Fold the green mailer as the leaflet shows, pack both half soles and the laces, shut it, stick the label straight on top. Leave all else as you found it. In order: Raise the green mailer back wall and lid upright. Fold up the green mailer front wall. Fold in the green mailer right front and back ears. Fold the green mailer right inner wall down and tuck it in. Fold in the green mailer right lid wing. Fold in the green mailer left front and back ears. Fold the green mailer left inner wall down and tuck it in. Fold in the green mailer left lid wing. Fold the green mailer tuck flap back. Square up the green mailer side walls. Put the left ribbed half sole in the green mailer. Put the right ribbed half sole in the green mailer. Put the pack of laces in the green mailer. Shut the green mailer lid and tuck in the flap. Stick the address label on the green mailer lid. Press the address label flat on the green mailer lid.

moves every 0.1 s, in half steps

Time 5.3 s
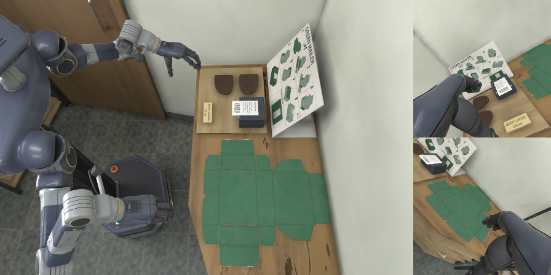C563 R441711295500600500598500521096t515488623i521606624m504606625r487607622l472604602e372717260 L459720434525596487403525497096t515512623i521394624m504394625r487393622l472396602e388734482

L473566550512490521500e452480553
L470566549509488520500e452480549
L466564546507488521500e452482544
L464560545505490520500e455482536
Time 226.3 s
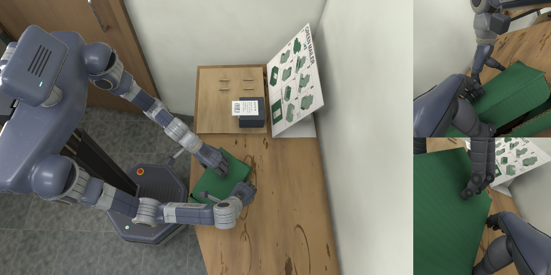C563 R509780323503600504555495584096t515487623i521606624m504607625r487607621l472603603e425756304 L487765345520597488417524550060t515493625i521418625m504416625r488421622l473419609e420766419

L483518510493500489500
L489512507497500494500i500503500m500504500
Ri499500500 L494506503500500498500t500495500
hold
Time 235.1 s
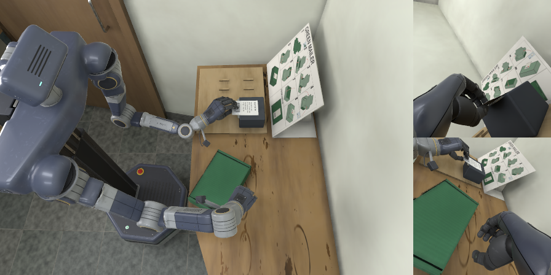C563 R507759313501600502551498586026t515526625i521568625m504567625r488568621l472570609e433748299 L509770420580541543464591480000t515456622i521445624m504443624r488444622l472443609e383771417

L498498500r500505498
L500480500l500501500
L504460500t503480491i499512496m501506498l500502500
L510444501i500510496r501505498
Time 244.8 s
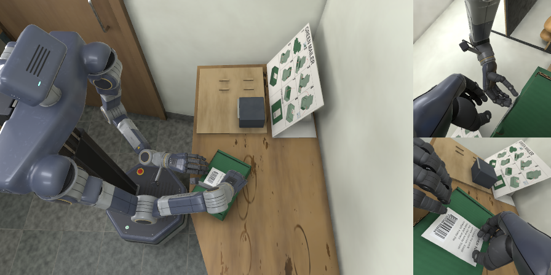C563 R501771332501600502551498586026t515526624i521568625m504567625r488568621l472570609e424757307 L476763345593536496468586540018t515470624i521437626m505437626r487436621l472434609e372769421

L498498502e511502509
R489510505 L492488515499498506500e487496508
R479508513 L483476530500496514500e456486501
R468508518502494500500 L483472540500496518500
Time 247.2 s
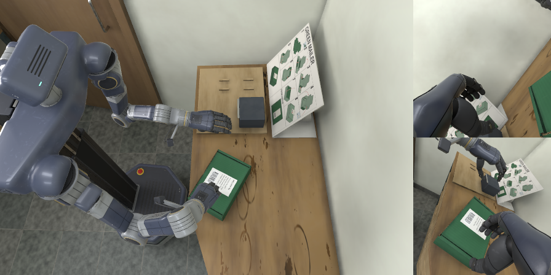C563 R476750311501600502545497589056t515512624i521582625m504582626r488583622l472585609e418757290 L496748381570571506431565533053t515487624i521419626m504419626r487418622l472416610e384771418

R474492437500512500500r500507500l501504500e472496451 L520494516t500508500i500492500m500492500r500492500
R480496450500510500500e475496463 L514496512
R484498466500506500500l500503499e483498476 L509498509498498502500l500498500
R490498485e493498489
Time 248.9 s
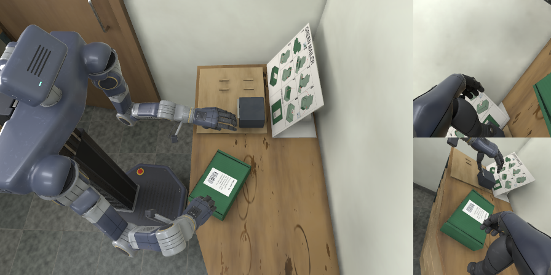C563 R472749301502600502551497586070t515504624i521589625m504589626r487590622l473591608e412757281 L499747383569573506430563532069t515495625i521411626m504411626r487410622l472410609e390771419

hold
hold
hold
hold
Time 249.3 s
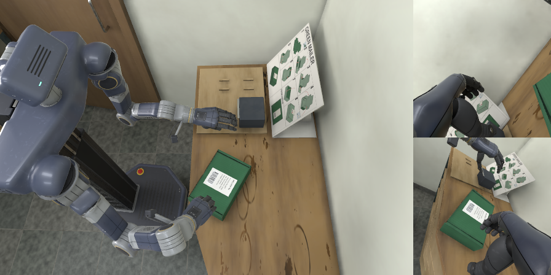C563 R472749301502600502551497586070t515504624i521589625m504589626r487590622l473591608e412757281 L499747383569573506430564532069t515495625i521411626m504411626r487410622l472410609e390771419

done
